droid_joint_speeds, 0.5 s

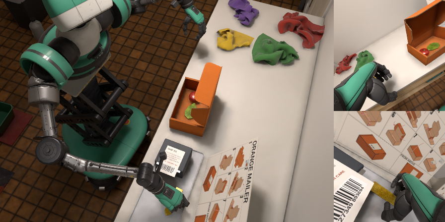R joints 67 51 -61 77 57 -53 23, 655 -326 814, 0 0 -100, 100 4 0, 27, tips 16 18 106, 16 76 108, 6 43 75, -10 41 66, -22 39 59. L joints -6 45 43 132 68 -97 19, 376 378 953, -6 -22 -97, -100 -6 7, 41, tips 15 -19 124, 21 -75 125, 4 -75 126, -13 -76 122, -28 -78 109. Torso joints 213. Base. Camera 815 -678 2073, -25 47 -84, 88 48 0

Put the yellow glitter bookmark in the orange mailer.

[0.00, -0.01, -0.07, -0.04, 0.01, 0.07, 0.01, 0.71, 0.000, 0.000, 0.000, 0.000, 0.000, 0.000, 0.000, 0.000, 0.000, 0.000, 0.000, 0.000, 0.000, 0.000, 0.000, 0.00, 0.00, 0.00, 0.00, 0.00, 0.00, 0.00, 0.57, 0.000, 0.000, 0.000, 0.000, 0.000, 0.000, 0.000, 0.000, 0.000, 0.000, 0.000, 0.000, 0.000, 0.000, 0.000, 0.002, 0.000, 0.000, 0.000]
